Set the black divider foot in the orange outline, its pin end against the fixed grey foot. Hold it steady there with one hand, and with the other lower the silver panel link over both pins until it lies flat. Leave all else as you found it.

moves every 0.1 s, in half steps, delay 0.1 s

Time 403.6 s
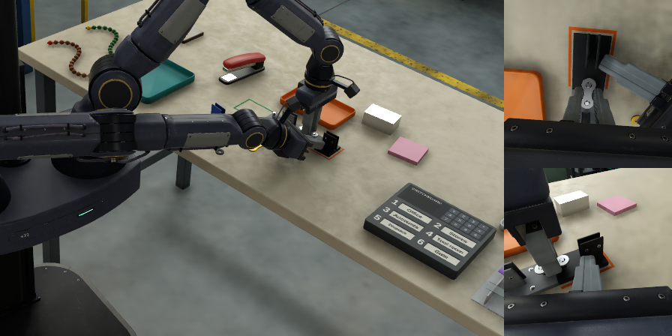C537 R573775648579540546550500413000e458738585 L566776659499600500436500423016e504671648

L498512502
L498506502
hold
L500500500
hold
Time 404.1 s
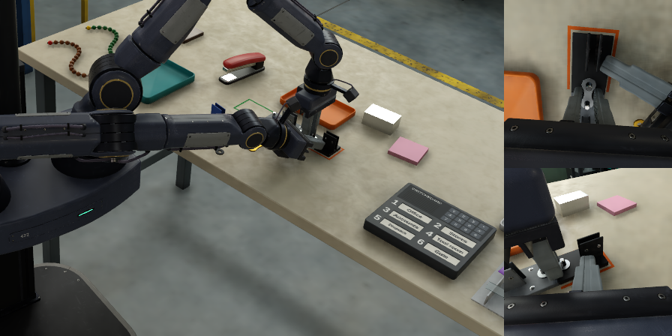C537 R573775648579540546550500413000e458738585 L566778659499600500437500423016e504671648

hold
L500500500500500500511
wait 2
L500500502500500498500
hold
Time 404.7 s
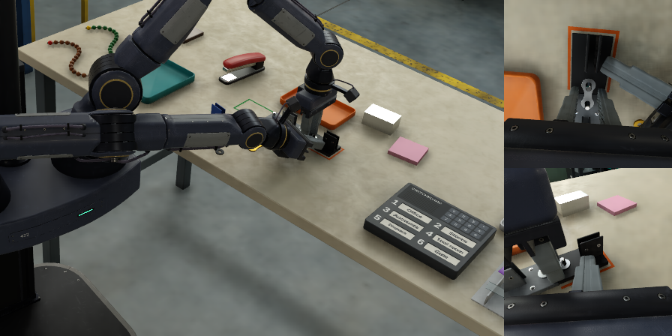C537 R573775648579540546550500413000e458738585 L566778659500600500437500423026e504672648

hold
R494498501 L496496501500500500504
R490494498 L496490501
R483484495 L496478501500500498505
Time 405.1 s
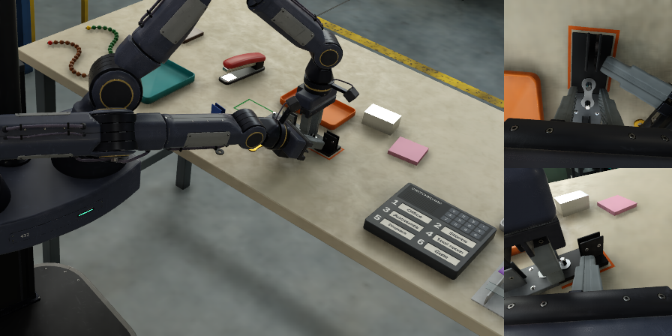C537 R573775648579540545550500413000e458737585 L566778659500600500437500423031e504671648

R472474489 L496464501501500494500
R457466482500500500540 L489454506501500492505
R444464473498500500540 L483450513504500489500
R433460465498500500540 L474450520505500485505
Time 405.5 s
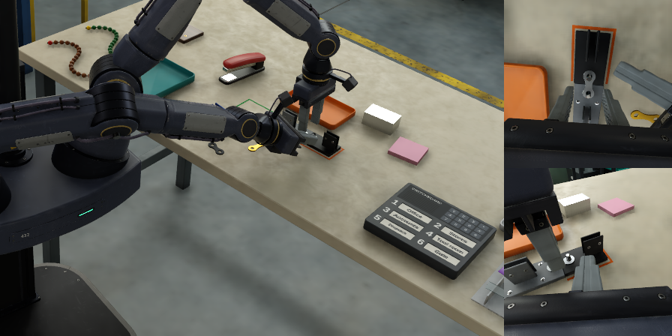C537 R565770645579540546550500413001e456714582 L564769661505600502437505423041e497666648

R423454457500500502540 L465448526506500479500
R416448451500502502540 L455446534507500473504
R419450456500502500530 L448446539508500467500
R429458466 L446448539508500467500
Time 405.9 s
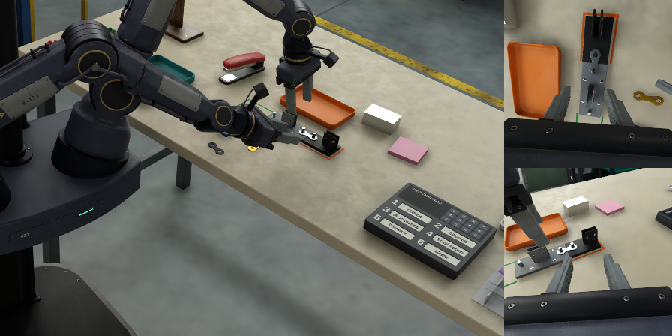C537 R549760635580541545549500413059e443690587 L556758667524597507439520423050e479658647

R450470476 L451454535508500471500
R470482488 L462464527506500479500
L474476521505500485500
L483484513502500490500
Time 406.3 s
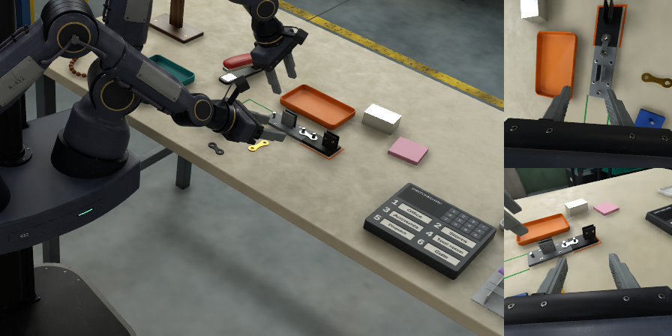C537 R542756630580541545549500413060e437682587 L548751673540591512444534425050e463654644

R497498504 L491492504
L496496501
hold
hold
hold
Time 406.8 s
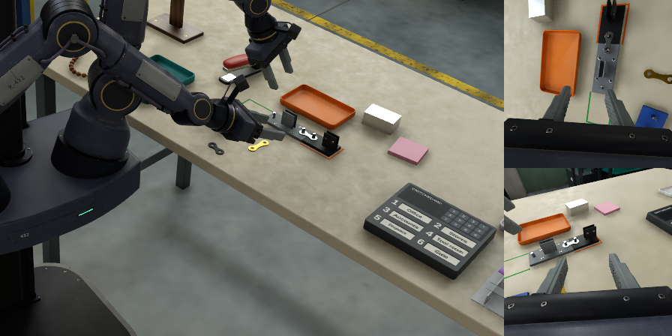C537 R542756631580541545549500413060e437682587 L547750674541590512444535425050e461653644

hold
R496498499 L498498498
hold
L498498498
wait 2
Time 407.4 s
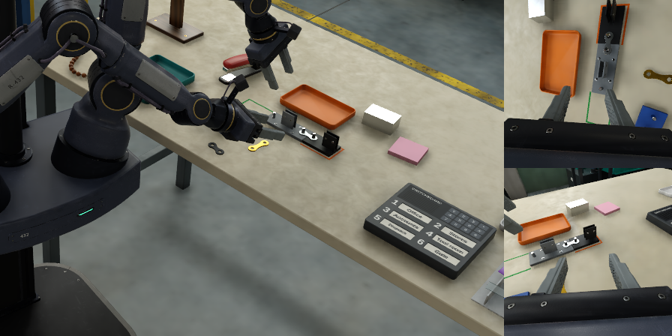C537 R542755631580541545549500413060e437682587 L547750674541590512444535425050e461653644

hold
hold
hold
hold
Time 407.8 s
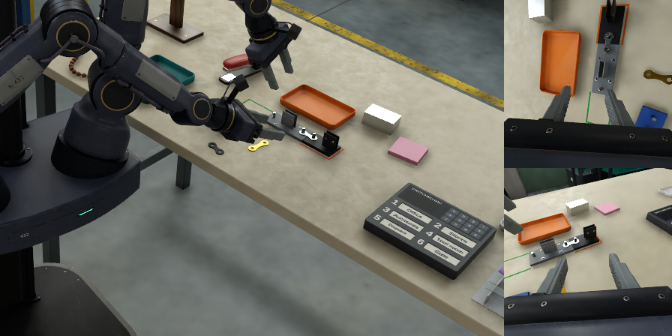C537 R542755631580541545549500413060e437682587 L547750674541590512444535425050e461653644

hold
hold
hold
hold
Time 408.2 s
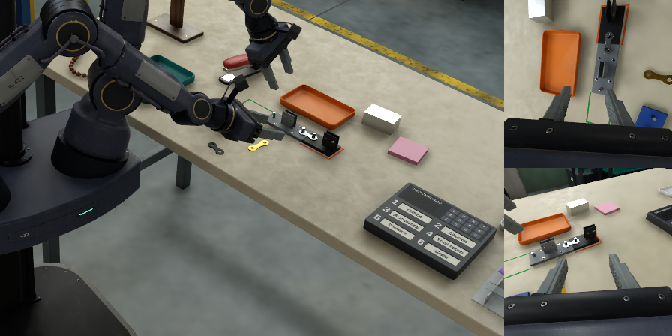C537 R542755631580541545549500413060e437682587 L547750674541590512444535425050e461653644

done
